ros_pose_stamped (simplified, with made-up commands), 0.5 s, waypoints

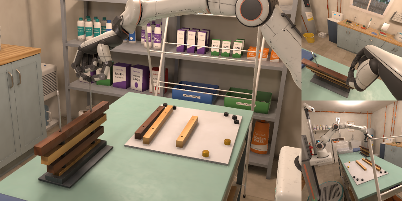R 844 -41 277, 1 34 -94, 100 -2 0, 6, tips 24 46 155, 26 83 157, 9 63 93, -14 60 82, -31 59 74. Base. Camera 221 1047 664, 32 -88 -34, -94 -35 2
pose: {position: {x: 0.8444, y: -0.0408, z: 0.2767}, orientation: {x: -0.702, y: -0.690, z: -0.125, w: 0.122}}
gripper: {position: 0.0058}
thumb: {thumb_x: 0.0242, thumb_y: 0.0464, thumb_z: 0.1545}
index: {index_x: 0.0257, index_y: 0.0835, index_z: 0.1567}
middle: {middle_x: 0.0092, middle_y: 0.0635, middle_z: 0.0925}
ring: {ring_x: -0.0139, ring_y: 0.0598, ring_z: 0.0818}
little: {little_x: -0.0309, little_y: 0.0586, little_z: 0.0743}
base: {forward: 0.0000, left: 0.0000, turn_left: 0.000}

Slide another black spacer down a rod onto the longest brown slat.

pose: {position: {x: 0.8452, y: -0.0410, z: 0.1881}, orientation: {x: -0.702, y: -0.690, z: -0.125, w: 0.122}}
gripper: {position: 0.0000}
thumb: {thumb_x: 0.0255, thumb_y: 0.0524, thumb_z: 0.1527}
index: {index_x: 0.0264, index_y: 0.0789, index_z: 0.1543}
middle: {middle_x: 0.0092, middle_y: 0.0635, middle_z: 0.0905}
ring: {ring_x: -0.0140, ring_y: 0.0598, ring_z: 0.0817}
little: {little_x: -0.0305, little_y: 0.0588, little_z: 0.0735}
base: {forward: 0.0000, left: 0.0001, turn_left: 0.000}
